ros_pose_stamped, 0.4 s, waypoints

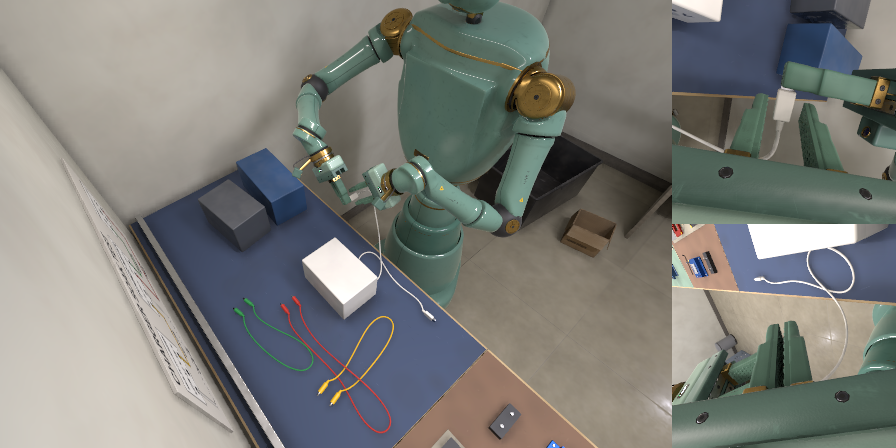R 459 1 1037, -2 71 -71, 0 -71 -71, 3. L 426 12 1041, 32 -68 -66, 1 -70 72, 30. Base. Camera 890 546 1778, -37 -51 -77, -79 62 -3
right_pose: {position: {x: 0.4593, y: 0.0010, z: 1.0366}, orientation: {x: -0.924, y: -0.006, z: 0.009, w: 0.382}}
right_gripper: {position: 0.0033}
left_pose: {position: {x: 0.4265, y: 0.0124, z: 1.0413}, orientation: {x: 0.910, y: 0.068, z: 0.145, w: 0.384}}
left_gripper: {position: 0.0300}
base: {forward: 0.0000, left: 0.0000, turn_left: 0.000}

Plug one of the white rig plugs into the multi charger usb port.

right_gripper: {position: 0.0003}
left_pose: {position: {x: 0.4298, y: 0.0050, z: 1.0340}, orientation: {x: 0.909, y: 0.069, z: 0.145, w: 0.384}}
base: {forward: -0.0002, left: -0.0001, turn_left: -0.001}
